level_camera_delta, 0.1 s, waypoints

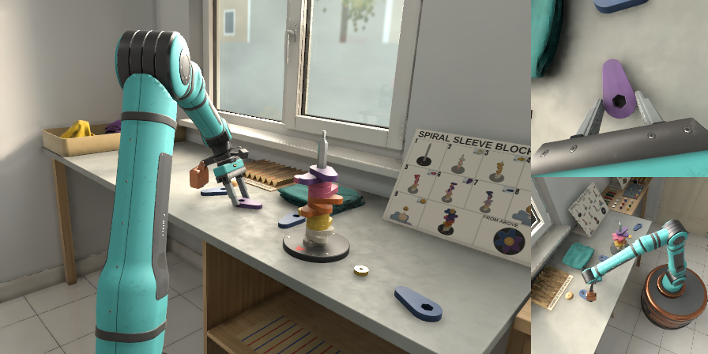R -65 444 1253, 37 91 -20, -45 0 -89, 55. Base. Camera 467, 1 28 96, 100 -3 0

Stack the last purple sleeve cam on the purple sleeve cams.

R520436470500501500494 B501500500
